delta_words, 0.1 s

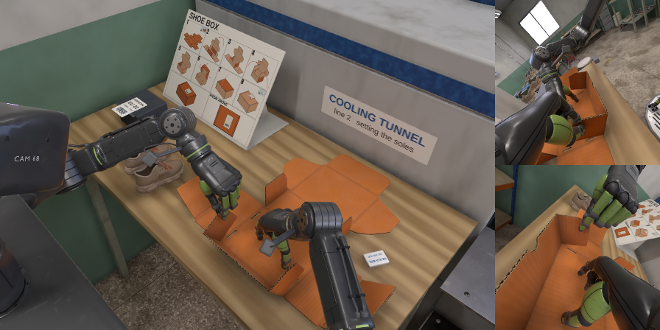R 55 754 544, -1 100 -1, -57 0 82, 52, tips 15 2 125, 15 93 126, 6 44 73, -9 40 65, -21 39 58. L -55 682 589, 12 98 -13, -76 18 63, 0, tips 16 -41 124, 18 -53 126, 6 -44 66, -10 -41 58, -21 -40 53. Base. Camera 770, 0 67 74, 100 0 0

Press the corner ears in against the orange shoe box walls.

R right 1 down 10 near 3 tipnear 1 open 2t500498500i501500500m500500499r500500500l500500500 L right 16 down 11 away 17 tipnear 3t501479491i502520491m500500498r500500499l500499499 B500500500
